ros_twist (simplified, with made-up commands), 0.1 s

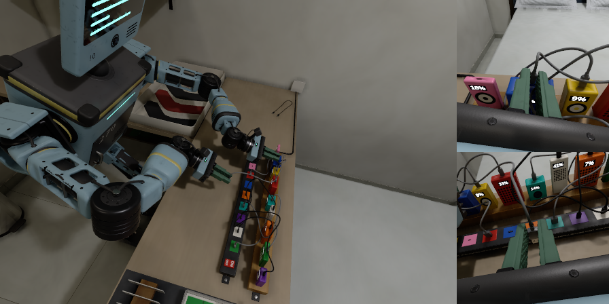R 580 -63 129, 90 0 -44, 0 -100 0, 14. L 750 121 110, 95 7 -29, 1 -98 -22, 9. Base. Camera 637 -519 767, -10 67 -73, 97 24 9

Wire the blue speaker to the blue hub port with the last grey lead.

right_twist: {linear: {x: 0.000, y: 0.000, z: 0.000}, angular: {x: 0.00, y: 0.00, z: 0.00}}
right_gripper: {position: 0.000}
left_twist: {linear: {x: -0.007, y: -0.026, z: 0.003}, angular: {x: 0.11, y: -0.01, z: -0.01}}
left_gripper: {position: 0.000}
cmd_vel: {linear: {x: 0.000, y: 0.000}, angular: {z: 0.00}}
